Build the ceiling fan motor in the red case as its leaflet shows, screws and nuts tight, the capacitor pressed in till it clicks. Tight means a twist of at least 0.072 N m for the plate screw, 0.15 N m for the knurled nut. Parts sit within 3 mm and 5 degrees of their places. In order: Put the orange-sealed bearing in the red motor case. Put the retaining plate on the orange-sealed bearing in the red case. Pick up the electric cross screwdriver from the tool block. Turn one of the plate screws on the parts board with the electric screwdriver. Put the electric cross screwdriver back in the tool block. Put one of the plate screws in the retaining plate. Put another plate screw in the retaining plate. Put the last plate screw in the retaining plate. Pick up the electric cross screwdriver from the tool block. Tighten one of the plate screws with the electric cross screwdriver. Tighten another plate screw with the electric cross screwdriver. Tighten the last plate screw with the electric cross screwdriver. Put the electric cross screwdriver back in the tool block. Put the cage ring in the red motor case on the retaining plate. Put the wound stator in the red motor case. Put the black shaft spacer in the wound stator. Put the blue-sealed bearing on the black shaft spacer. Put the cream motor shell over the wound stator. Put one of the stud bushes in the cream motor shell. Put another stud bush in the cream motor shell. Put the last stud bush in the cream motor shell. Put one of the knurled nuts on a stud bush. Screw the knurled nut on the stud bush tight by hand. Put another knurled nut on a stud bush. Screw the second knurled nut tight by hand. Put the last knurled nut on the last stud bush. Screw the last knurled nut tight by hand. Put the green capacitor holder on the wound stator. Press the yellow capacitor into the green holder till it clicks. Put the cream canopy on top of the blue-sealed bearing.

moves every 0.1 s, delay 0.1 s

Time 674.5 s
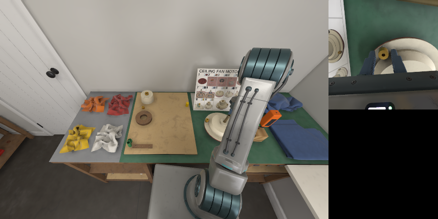C550 R609658370502600500515500401025e561543322

R499500499500493500500
R500500500500475500500
R501500500500460500500
R501501500500455500500
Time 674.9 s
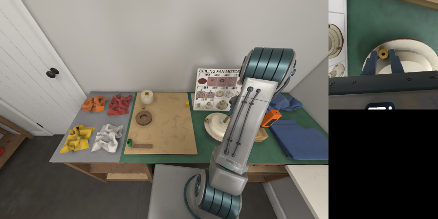C550 R609658371502600500531500405025e562542321

R500500500500454500500
R500500500500454500500
R500500500500461500500
R500500500500478500500
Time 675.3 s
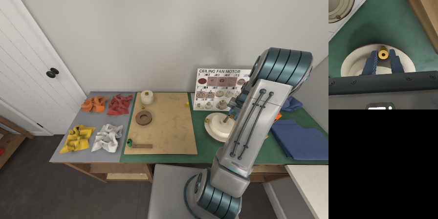C550 R608658371502600501583499445025e568542317

hold
hold
R500500500500501500475
hold
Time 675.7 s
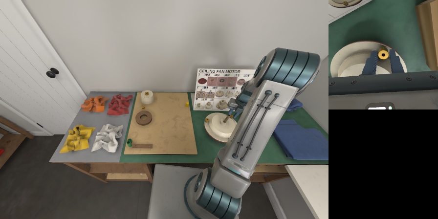C550 R608658371501600502593499462025e570541316

hold
hold
R500500500500503500500
R500499500500512500500
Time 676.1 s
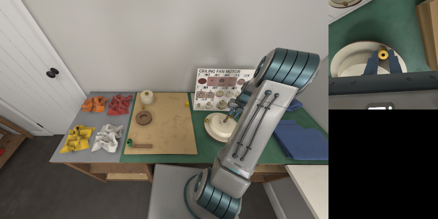C550 R608658371501600502592499461020e570541316

R500499500500520500500
R500499500500523500500
R500500500500523500500
R500500500500523500500
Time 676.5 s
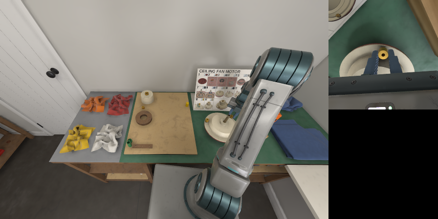C550 R608658371502600501578499437020e568542317

R500500500500523500500
R500500500500523500500
R500500500500522500500
R501500500500522500500
